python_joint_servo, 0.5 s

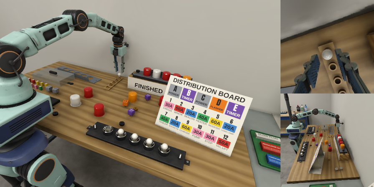R joints 3 69 -5 40 6 63 -4, 752 -64 83, 13 -1 -99, -6 -100 0, 38. Torso joints 435. Base. Camera -302 -611 558, 82 29 -49, 37 -93 8
arm.servo_j([0.059, 1.211, -0.092, 0.700, 0.101, 1.108, -0.063])
arm.gripper.move(0.038)
torso.move(0.435)
base.move(0.000, 0.000, 0.000)

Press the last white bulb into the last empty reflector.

arm.servo_j([0.061, 1.275, -0.090, 0.651, 0.101, 1.093, -0.061])
